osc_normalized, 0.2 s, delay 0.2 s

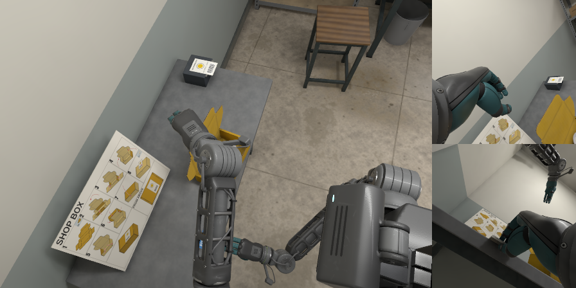R 450 7 805, 93 6 -37, 37 3 93, 2, tips 15 40 123, 21 57 125, 4 58 124, -13 56 122. L 596 -203 1267, 36 -25 -90, -73 52 -44, 22, tips 15 -28 124, 21 -65 125, 4 -65 125, -12 -65 121. Base. Camera 338 132 1973, 22 -40 -89, -94 -34 -8

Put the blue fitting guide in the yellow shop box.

[0.033, -0.002, 0.195, 0.000, 0.000, 0.000, 1.00, 0.000, 0.000, 0.000, 0.000, 0.000, 0.000, 0.000, 0.000, 0.000, 0.000, 0.000, 0.000, 0.000, 0.000, 0.000, 0.000, 0.000, 0.000, 0.54, 0.000, 0.000, 0.000, 0.000, 0.000, 0.000, 0.000, 0.000, 0.000, 0.000, 0.000, 0.000, 0.000, 0.000, 0.000]
